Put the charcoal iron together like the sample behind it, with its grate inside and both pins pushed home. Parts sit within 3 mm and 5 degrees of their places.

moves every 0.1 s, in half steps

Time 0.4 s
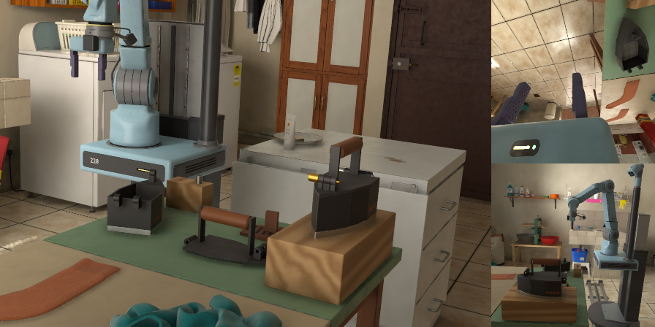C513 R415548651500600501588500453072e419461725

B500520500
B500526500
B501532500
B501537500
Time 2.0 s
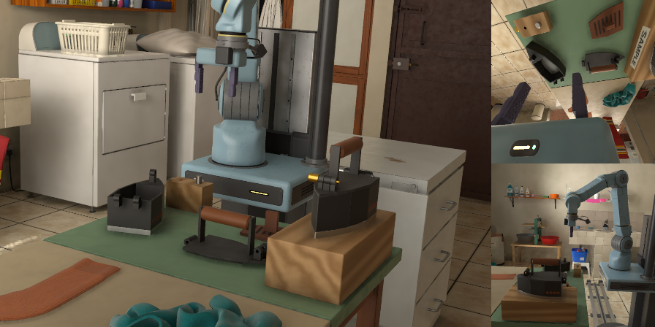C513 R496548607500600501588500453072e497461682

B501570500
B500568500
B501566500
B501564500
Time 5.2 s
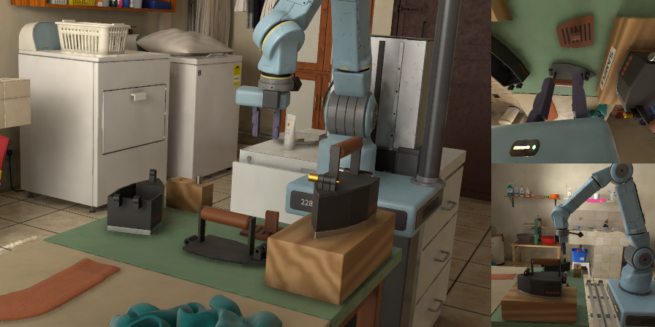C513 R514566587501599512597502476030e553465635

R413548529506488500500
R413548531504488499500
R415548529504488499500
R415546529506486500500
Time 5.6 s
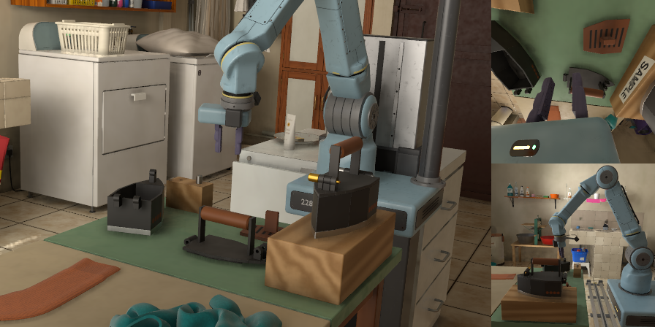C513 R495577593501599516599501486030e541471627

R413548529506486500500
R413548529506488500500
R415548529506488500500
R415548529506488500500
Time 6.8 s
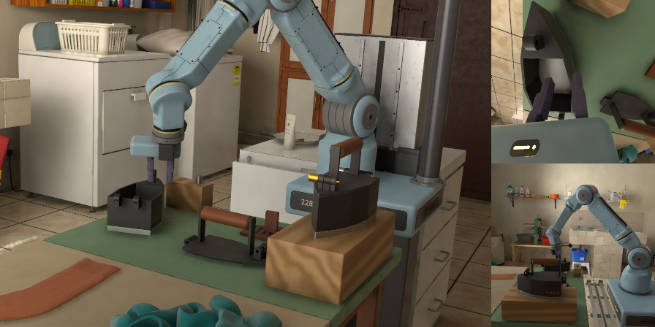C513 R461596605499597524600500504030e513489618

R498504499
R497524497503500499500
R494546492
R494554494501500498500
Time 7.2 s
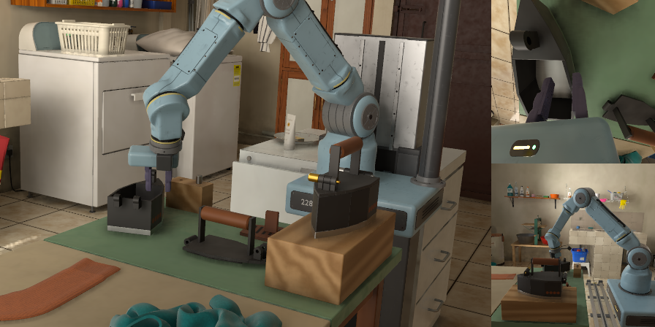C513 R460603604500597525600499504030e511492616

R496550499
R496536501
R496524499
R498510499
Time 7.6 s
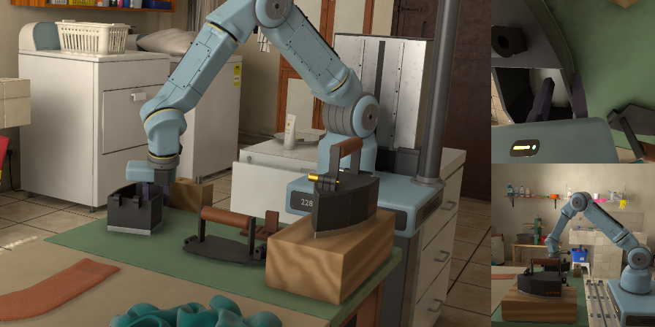C513 R459610604500597525600499504030e507497614

R500504500500500500470
hold
hold
hold
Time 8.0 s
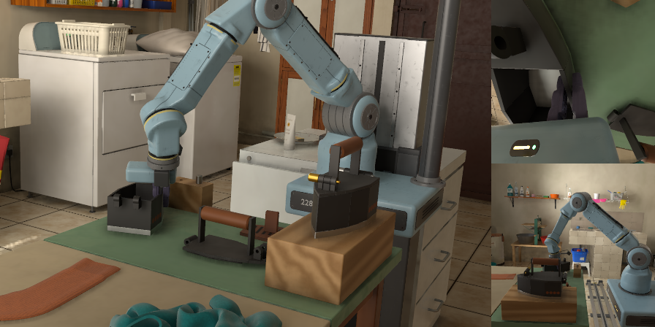C513 R459610604500597525600499504005e507498614

hold
R500500500500500500500
hold
hold
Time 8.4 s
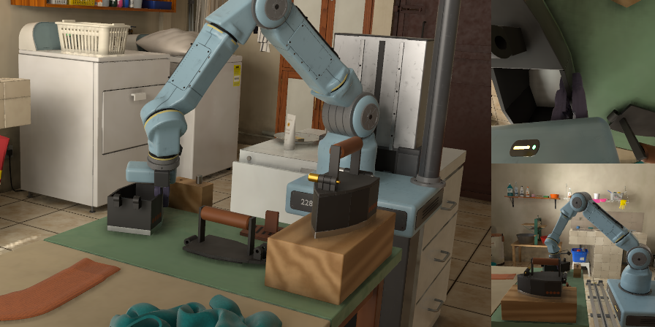C513 R459610604500597525600499504005e507498613

R495498490500508500500
R491496478500518500500
R487494466500526500500
R484492460500530500500
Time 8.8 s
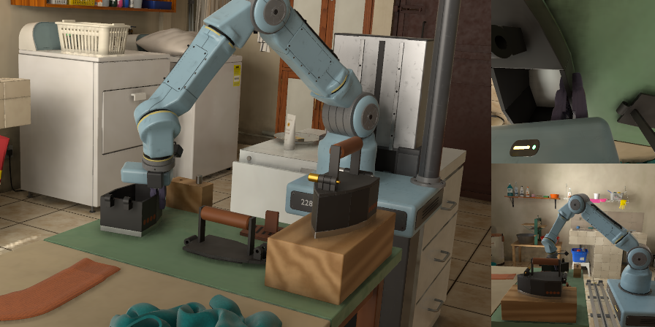C513 R458610599503597525599499489005e507500611

R481492457500532500500
R482492455500532500500
R479494457500532500500
R479494457500530500500
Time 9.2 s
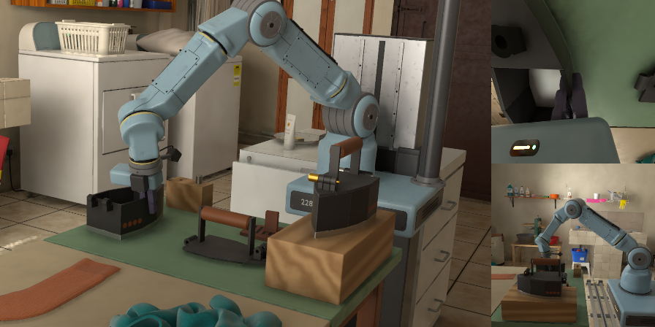C513 R454610590510597524593499464005e505506607

R483496464500524500500
R488498474500518500500
R493500485500512500500
hold
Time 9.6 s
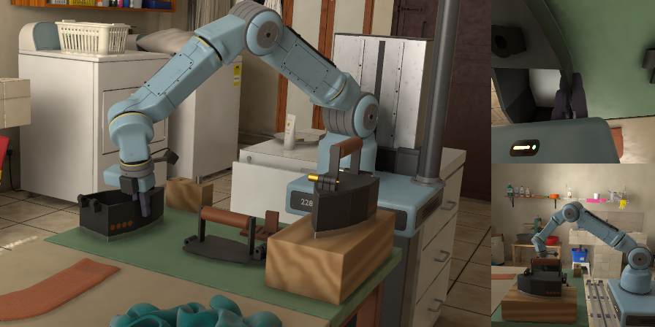C513 R452610585513597523588499453005e503511604

hold
hold
R498500499500498500518
hold
hold
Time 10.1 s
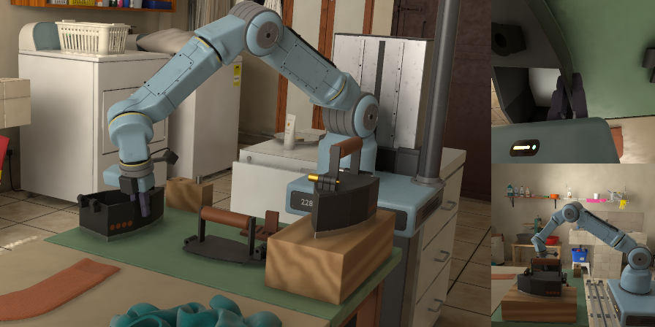C513 R452610585513597523588500453014e503511604

R500500500500500500500
hold
hold
R502498501
R504492499
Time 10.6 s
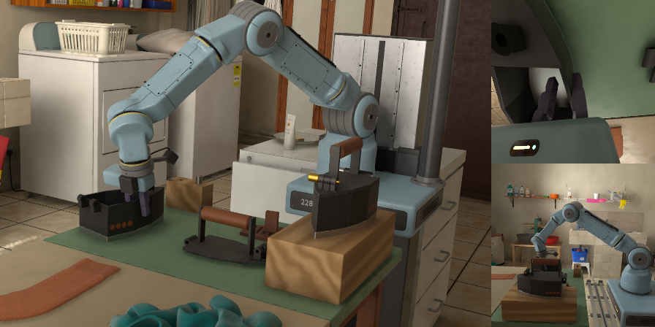C513 R452610585513597523588500453024e503511604

R505470498
R503434497
R525428500498508499506e535450510
R564454504496522499500
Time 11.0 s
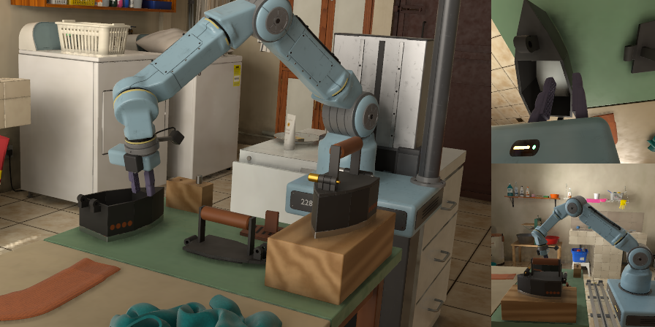C513 R456598585514597521586499449030e508504606

R594480504495530496500
R600486506495532496500
R600490506495534496500
R600496506494534498500
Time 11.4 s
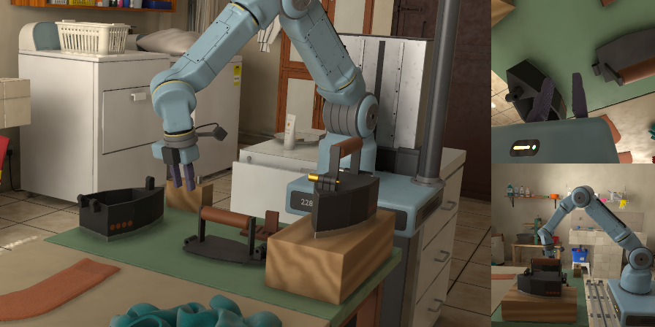C513 R478595586520597513571495430030e519491609

R601500504494534498500
R601504504493534495500
R598512505493534495500
R597516507494534498500
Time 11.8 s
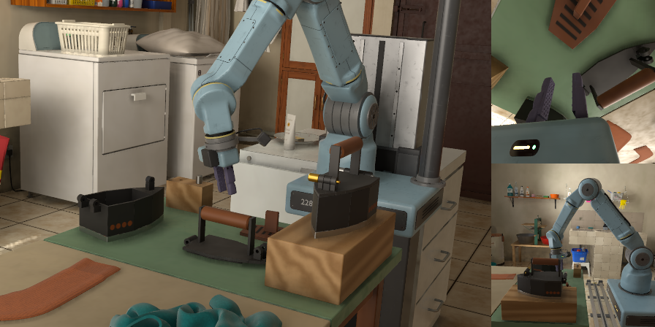C513 R499597587524597503550490414030e529483612

R594518504494532498500
R588520504494530498500
R571518504497526497500
R550510503497516497500
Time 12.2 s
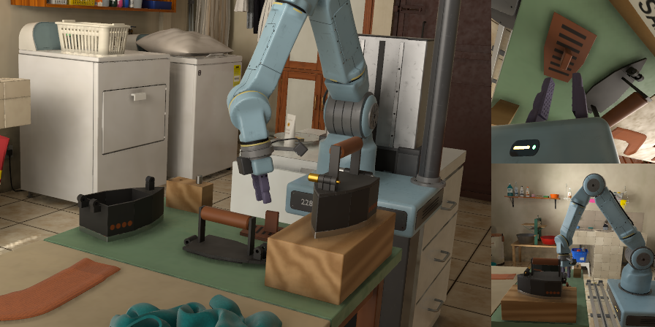C513 R517601588525597494531487406030e535479614

R527506501503526499500
R508502501512554496500
R503500499517572493500e528506476
R500500500519578494500
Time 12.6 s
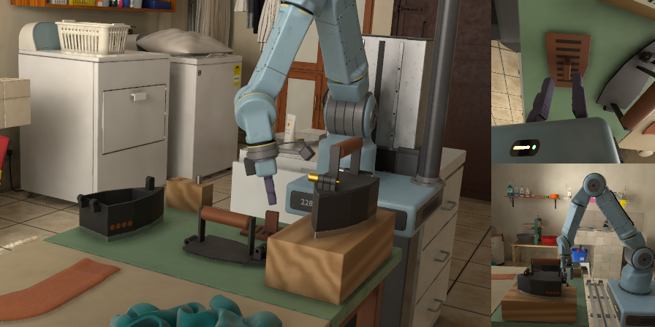C513 R519601588525597493490495401030e540479612

R500500500515562495500
R498500499507530498500
hold
hold
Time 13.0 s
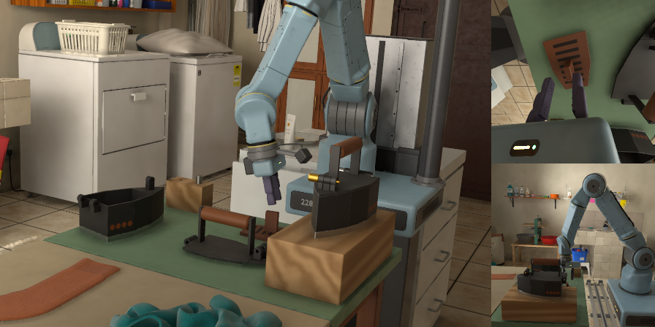C513 R519601588524597493469501405030e543480609

hold
R501522503500498500500
R501542504500496500500
R499546504
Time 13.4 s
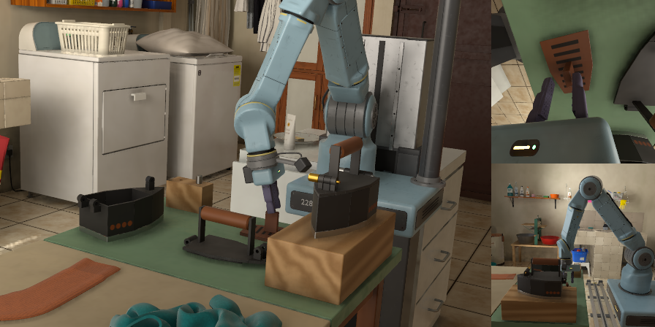C513 R519607589525597493471501404030e540483607

R501534504
R501524504
R501516503
hold
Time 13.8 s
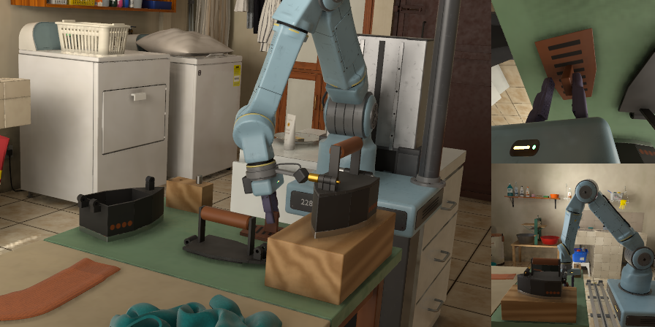C513 R519612589524597493471501404030e536486604

hold
R500500500500500500470
hold
hold
hold
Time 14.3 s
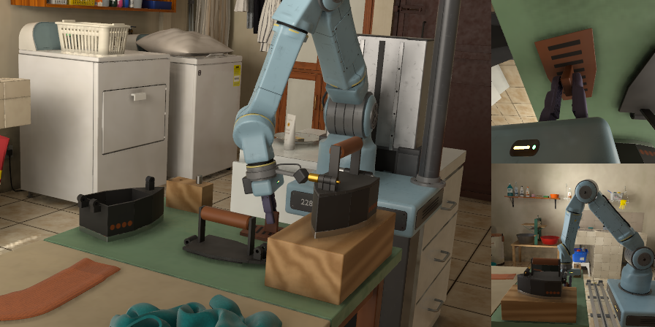C513 R519612589524597493471501404012e536486604

hold
hold
hold
hold
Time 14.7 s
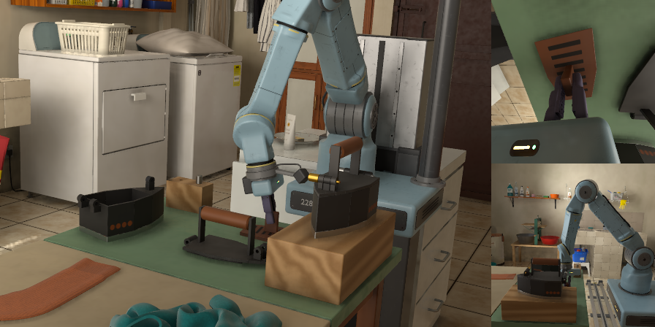C513 R519612589524597493471501404011e536486604

R501494498
R501488498
R500478500
R497468501500502500500
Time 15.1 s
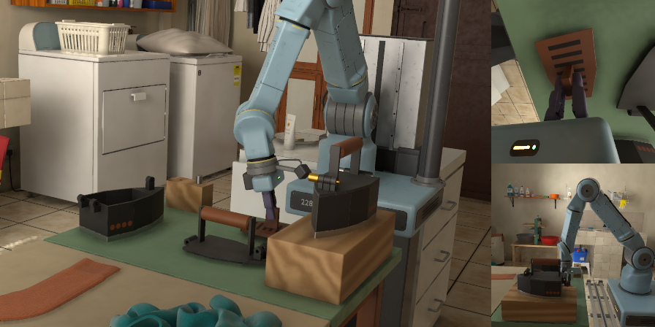C513 R519609589524597493471501404011e537485605

R482452504500512500500
R464442504498522499500
R449448505498530499500
R442458507498534499500
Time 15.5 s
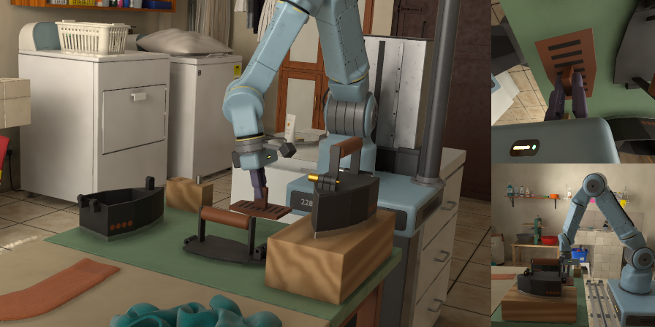C513 R511598590523597488454500411011e540479611

R440462506498536499500
R440462508496538501500
R438462508496538501500
R438460508498538499500
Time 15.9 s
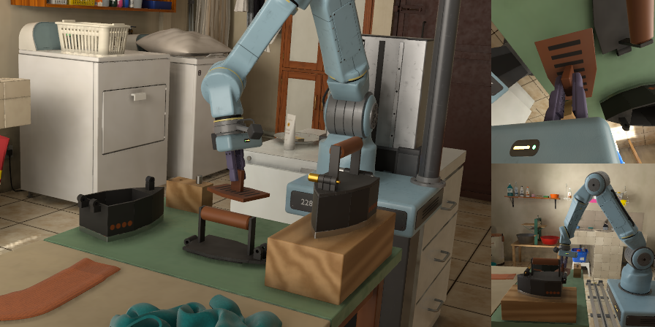C513 R497589592518596480431498428011e538477616

R439460506498536499500
R440462508496536499500
R437462510496538499500
R438462508497538501500
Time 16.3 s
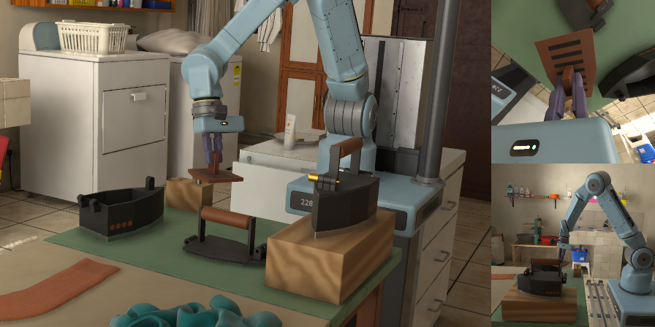C513 R483581593513596474413498451011e536476618

R438462508497538501500
R438466508496536499500
R435474509496536499500
R435482509497536501500
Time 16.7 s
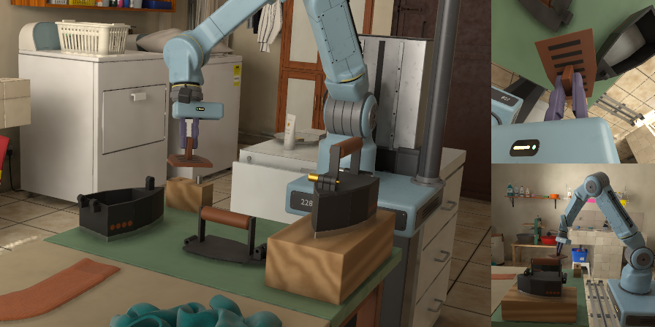C513 R470575595505595470403498477011e533477618

R433490510497538501500
R430498511498538499500
R431506509498536499500
R430510511497536501500
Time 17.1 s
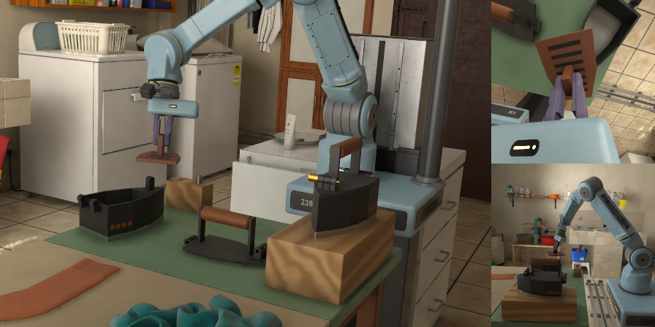C513 R455575597496595468400498505011e527483614

R428514511496538501500
R430514513496538501500e463542474
R428514513498538499500e463544474
R430512511498536499500
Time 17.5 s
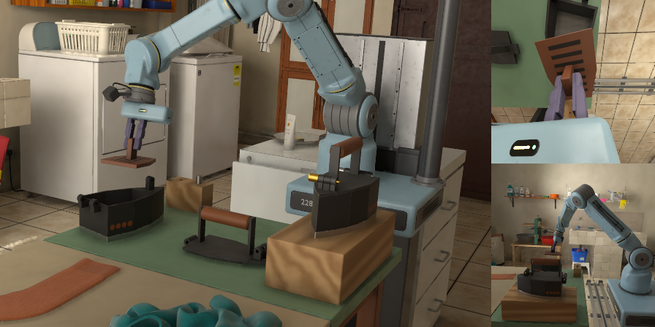C513 R439579599488594469406499533011e518492609

R430512513497538501500
R430514513497538501500
R431514509497536501500
R435512511497532501500
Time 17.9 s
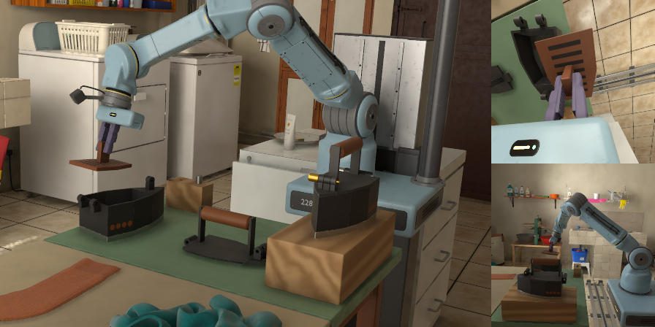C513 R423582602479594472418499558011e510501606

R454508509497524501500
R473504505497516501500
R487500502
R496498501500502500500
